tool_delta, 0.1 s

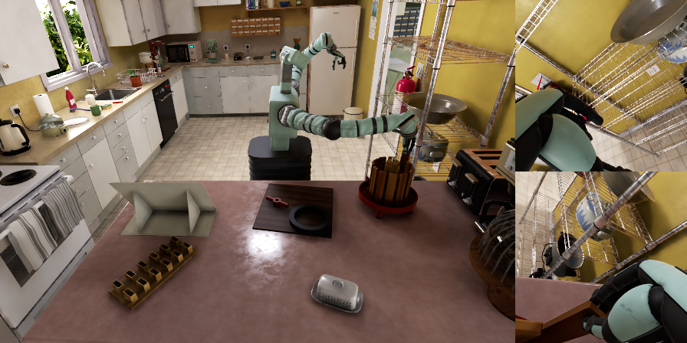R 638 638 1230, -1 100 0, 75 1 66, 6, tips 12 29 104, 19 47 105, 5 49 105. L 505 422 2038, 0 100 1, -98 0 -22, 39, tips 13 -4 105, 13 -75 105, 5 -36 62. Base. Camera 879, -3 50 87, 100 5 0

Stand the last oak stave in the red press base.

R501497499500500502494t502516494i498489495m500495498 L500500500t500500500i500500500m500500500 B500500500
